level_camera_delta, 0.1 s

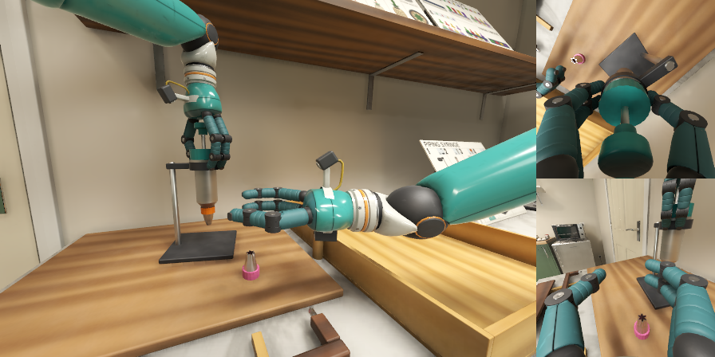R -32 83 275, -99 1 11, 11 0 99, 54, tips 0 -36 146, 12 35 146, -12 35 146. L -134 19 396, 0 100 1, -82 -1 58, 55, tips 0 36 145, 12 -36 147, -12 -37 147. Base. Head -10 8. Camera 226, 0 14 99, 100 0 0

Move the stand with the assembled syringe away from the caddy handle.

R500500499500500500501t500500499i500500500m500500500 L500500499500500500488t500501500i500501500m500501500 B500500500 E500500
